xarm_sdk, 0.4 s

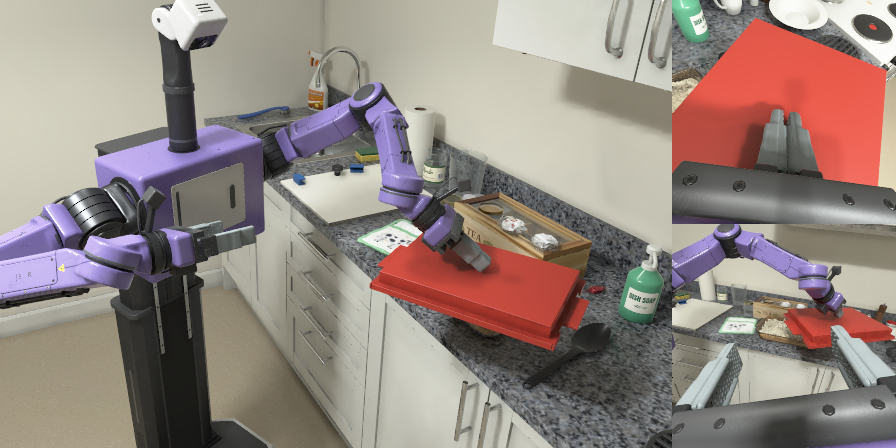R 398 -175 342, 18 98 -7, 95 -16 29, 94. L 686 198 239, 74 31 -60, 39 -92 0, 5. Base. Camera 1110 -781 823, -56 70 -45, 77 64 3
right.set_servo_cartesian([398.2, -175.0, 342.0, 103.6, -72.9, 156.5])
right.set_gripper_position(850)
left.set_servo_cartesian([685.6, 198.1, 238.5, 179.6, -53.1, 23.5])
left.set_gripper_position(46)
base.move(0.0, 0.0, 0.0)

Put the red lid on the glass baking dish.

right.set_servo_cartesian([397.7, -174.4, 342.2, 103.6, -72.8, 156.4])
left.set_servo_cartesian([653.7, 270.1, 263.3, 179.7, -53.0, 16.0])
left.set_gripper_position(0)
